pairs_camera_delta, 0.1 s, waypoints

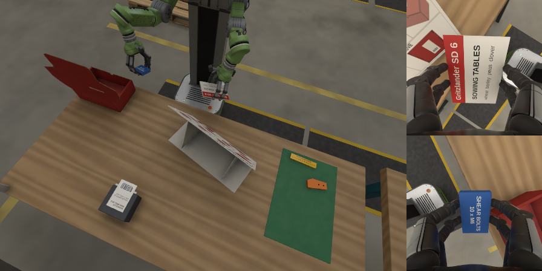R -328 -356 1036, 14 69 71, -70 58 -42, 50, tips 18 -31 147, 18 35 146, -18 35 146, -18 -32 146. L 60 -236 995, -36 54 76, -18 -84 51, 100, tips 18 60 147, 18 -56 146, -18 -56 147, -18 60 147. Base. Camera 1716, 4 -45 -89

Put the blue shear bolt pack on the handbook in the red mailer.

R: position x=+1 y=+0 z=-1 rotation rx=+0.4 ry=-0.2 rz=-0.2 grip=-15 thumb thumb_x=+0 thumb_y=+10 thumb_z=-2 index index_x=+0 index_y=-13 index_z=-2 middle middle_x=+0 middle_y=-11 middle_z=-2 ring ring_x=+0 ring_y=+11 ring_z=-2 | L: position x=+1 y=+0 z=+0 rotation rx=-0.1 ry=+0.3 rz=+0.4 grip=-15 thumb thumb_x=+0 thumb_y=-10 thumb_z=+1 index index_x=+0 index_y=+17 index_z=+1 middle middle_x=+0 middle_y=+17 middle_z=+1 ring ring_x=+0 ring_y=-18 ring_z=+2 | base forward=-4 left=-110 turn_left=-0.9
